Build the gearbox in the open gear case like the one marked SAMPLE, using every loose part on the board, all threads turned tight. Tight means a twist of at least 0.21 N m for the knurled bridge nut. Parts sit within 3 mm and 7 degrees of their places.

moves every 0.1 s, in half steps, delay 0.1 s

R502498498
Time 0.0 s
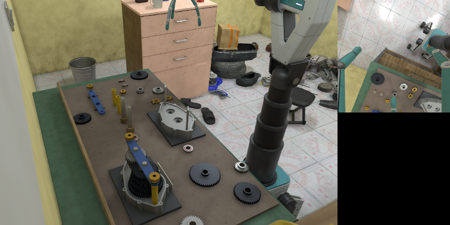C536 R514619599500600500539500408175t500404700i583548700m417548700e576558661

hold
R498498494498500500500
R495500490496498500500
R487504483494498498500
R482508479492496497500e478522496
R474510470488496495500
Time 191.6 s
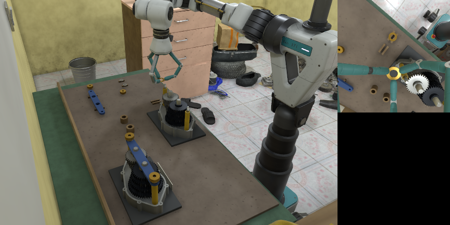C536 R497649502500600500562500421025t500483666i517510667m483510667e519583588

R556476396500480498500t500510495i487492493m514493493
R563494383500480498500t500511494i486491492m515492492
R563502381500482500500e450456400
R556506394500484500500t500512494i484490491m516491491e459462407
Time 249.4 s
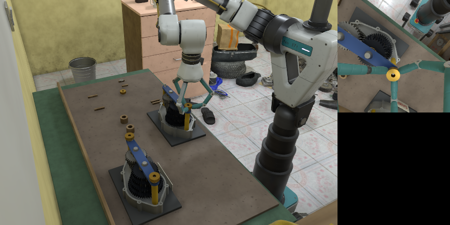C536 R521654457500600500543500410022t500480666i515508666m487508665e505556540

hold
hold
hold
R500496498500498500500t500505498i493498497m505496497
R500498498500492500500t500502499i497499499m502498499
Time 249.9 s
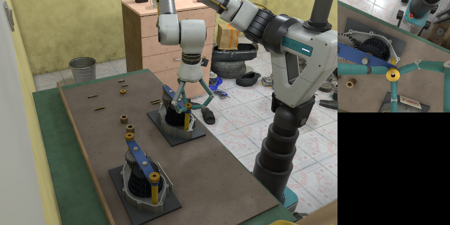C536 R521654457500600500536500407022t500480666i515508666m487508665e505556540

R500498498500474500500t500499500i501500500m499500500
R502498498500450500500t500499500i501500500m499501500
R502498498500416500500t500498500i501501500m498501500
R502498500502390500500m499501500
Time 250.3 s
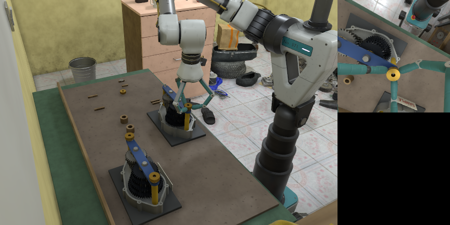C536 R521654457500600500552500415026t500479666i517510667m486509666e504558541

R502498500502372500500e489526507
R502498500500366500500t500501500i500499499
R502498500500364500500t500502500i500498499
R502498500500362500500i499497499e491526511
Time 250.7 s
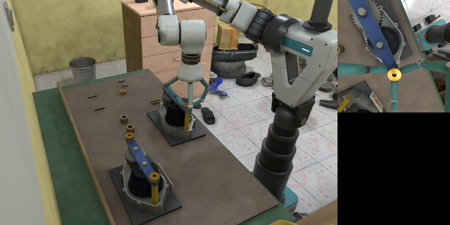C536 R521654457500600500596500471028t500478666i518512667m485510666e503562541

R502498500500362500500
R502498498500362502500
R504498498500362500500i498498499e493522512
R502498498500364500500m501500499
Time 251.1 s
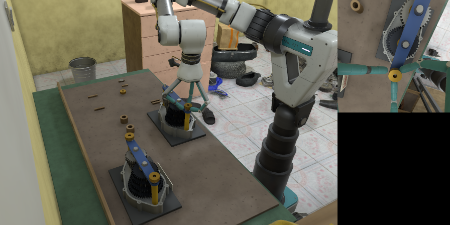C536 R521654457500600500587500549027t500479666i519510667m484510666e501566542

R502498498500364500500i497497498
R502498500500362500500m502500499
R502498500500362500500e495520510
R502498500500362500500m504500499
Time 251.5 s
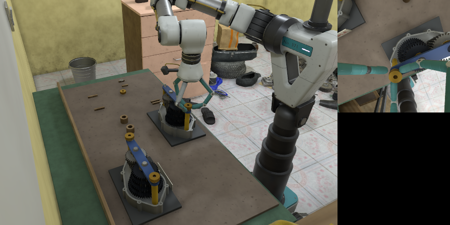C536 R521654457500600500526500597027t500479666i518509666m483509666e500570542

R502498498500362500500
R502498500500362500500e495522508
R500498500500362500500i498500500m506500498
R500498498500364500500
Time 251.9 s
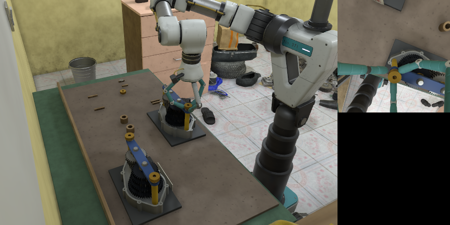C536 R521654457500600500457500590027t500479666i517508665m482510666e500572542

R500498498500364500500m507500498e498516504
R500498498500362500500i499501500
R502498496500362500500i500501500m507500497
R504498496500362500500i501501501e496520506
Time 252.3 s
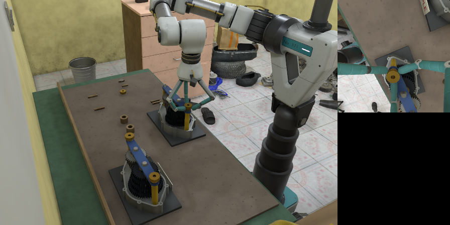C536 R521654457500600500403500523025t500479666i516509666m484510666e499575543

R502498496500362500500m506499497
R502498496500362500500e498516502
R502498496502362500500t500501499i501500500
R504498496502364500500e498510498
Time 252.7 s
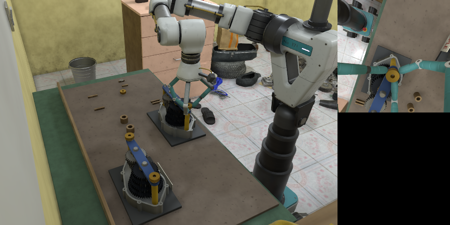C536 R521654457500600500416500445025t500479666i517509666m486510665e498578542

R504498496502364500500
R504496498500370500500t500502499m503498499
R504498498500406500500m502498499
R504498498
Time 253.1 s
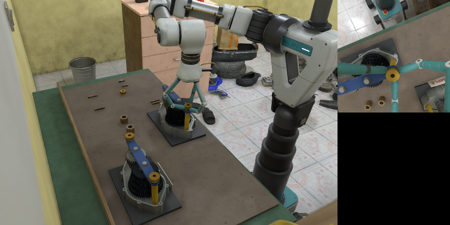C536 R521654457500600500478500402025t500479666i517509666m487510665e498580542

Rm501499500
Rt500502500
Rm501499500
hold
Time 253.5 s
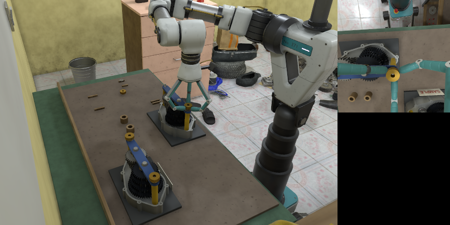C536 R521654457500600500491500400025t500479667i517509667m486509666e498581542

Rt500500501i500501501m499499502
R502498498500502500500t500503499i495498499m503497500
R502498498500516500500t500507497i491496496m507495497
R502498498500536500500t500510495i489494494m511494494e501496508
R502498498500566500500t500506497i495497497m506496496
R504498498500598500500
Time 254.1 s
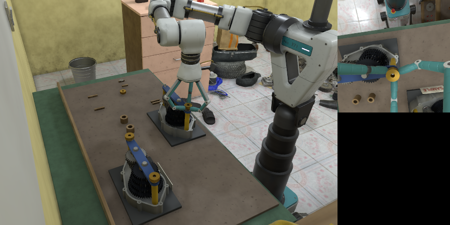C536 R521654457501600500474500403022t500480666i515508666m488508666e498580542

R504498498500620500500t500506497i494497497e506486506
R504498498500632500500t500507497i493497497m507495496
R504498498502636500500t500508496i492496497m509495495
R504496496502638500500m510494495
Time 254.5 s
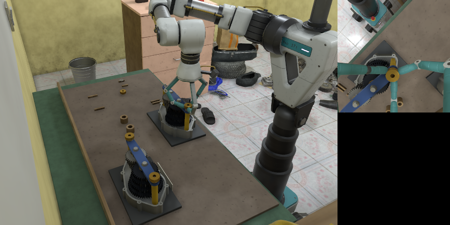C536 R521654457501600500417500445022t500480666i514508666m487508666e498578543

R504496496500638500500t500508496e506484504
R504496496500638500500i493496496m510494494
R506498494500638500500
R504498494500638500500
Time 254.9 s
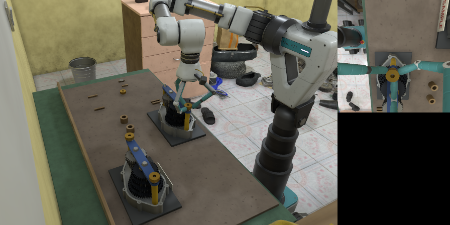C536 R521654458501600499402501522022t500480666i514508666m486509666e499575543

R505496492500638500500e504486504
R504496494502638500500e506478500
R505496492502638500500
R503498492502638500500
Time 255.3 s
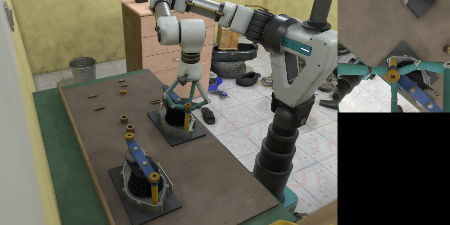C536 R521654458500600499448501585022t500482665i514509666m486510666e500572543

R503496492500638500500
R500496494500638500500e506484504
R500496494500638500500
R500496494502638500500t500505498i492494496m511491493
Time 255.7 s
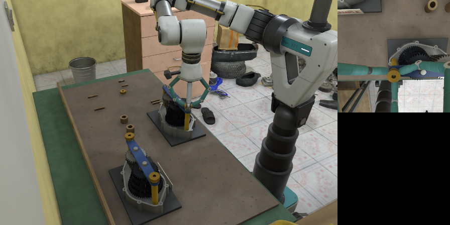C536 R521654458500600499525501597022t500482665i515510666m487511666e500569543

R500496494502638500500e506480500
R500496494502638500500
R500496494500638500500m511491493
R498496494500638500500e508478503
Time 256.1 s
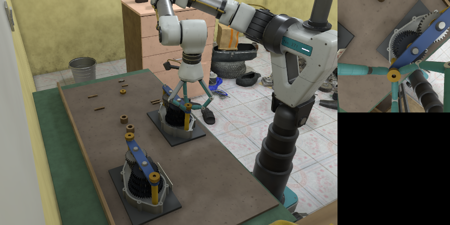C536 R522654457499600500587500549022t500482666i516510667m488510666e501566542

R498496496500638500500m510491493
R498496496500638500500
R498496496500638500500e510476503
R498496498500638498500
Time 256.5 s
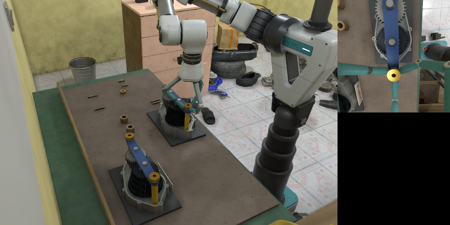C536 R522654457499600500596501472022t500481666i516509667m489510666e503562541

R500496498500638498500
R500496498500638500500
R500496498500614500500i489496495m508492493e510478501
R502496498500572500500
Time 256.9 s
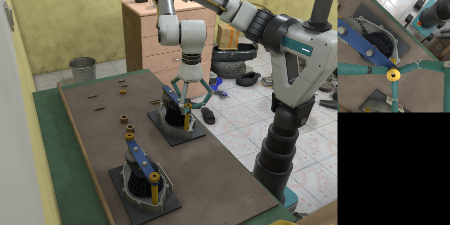C536 R521654457500600500549500413022t500481666i516508667m489509665e504558540

hold
hold
Rt500504498i494499498m505495496
hold
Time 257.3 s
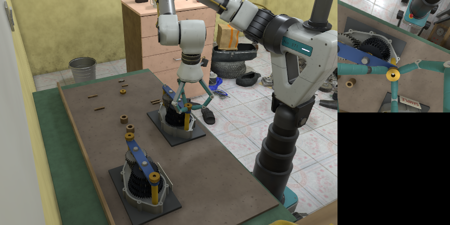C536 R521654457500600500536500407022t500480666i516508667m488509665e505556540

Rt500503499i495499499m504496497
R502498498500498500500t500501500i498499500m502499499
R502498498500492500500t500500499i500500499m501500500
R502500500500474500500t500499500i501500500m499501500
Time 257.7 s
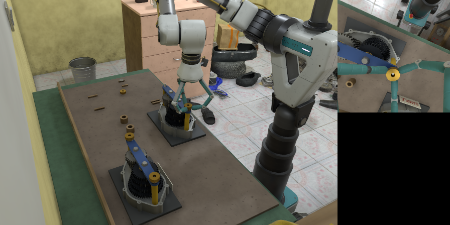C536 R521654457500600500537500407024t500479667i517509667m488509666e505557540

R502500500500450500500t500499499i501501499m499501499
R502500500500418500500t500499500i501501500m499501499
R502498500502390500500t500499500
R502498500502372500500m499500500e489526509
